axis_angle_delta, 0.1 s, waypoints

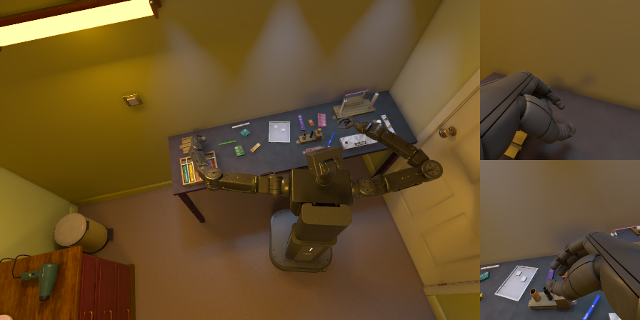R 451 -139 267, 0 82 -58, 100 0 0, 14, tips 13 26 104, 20 52 105, 5 52 106, -9 33 56, -18 33 50. L 482 673 60, 53 -42 -74, -61 -79 1, 14, tips 13 -21 105, 13 -58 106, 6 -36 62, -8 -34 56, -18 -33 50. Base. Camera -444 237 1586, 45 11 -89, 7 -99 -8

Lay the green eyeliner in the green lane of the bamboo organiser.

right position: 0.0 0.0 0.0; rotation: 0.42 -0.90 -0.08 0.1; gripper: 1.4; thumb: 0.0 0.0 0.0; index: 0.0 0.0 0.0; middle: 0.0 0.0 0.0; ring: 0.0 0.1 -0.1; little: 0.0 0.0 0.0
left position: -0.3 -6.7 -0.9; rotation: -0.07 -0.09 -0.99 25.7; gripper: 1.4; thumb: 0.0 0.0 0.0; index: 0.0 0.1 0.0; middle: 0.0 0.0 0.0; ring: 0.0 0.0 -0.1; little: 0.0 0.0 -0.1
base: 0.0 0.0 0.0
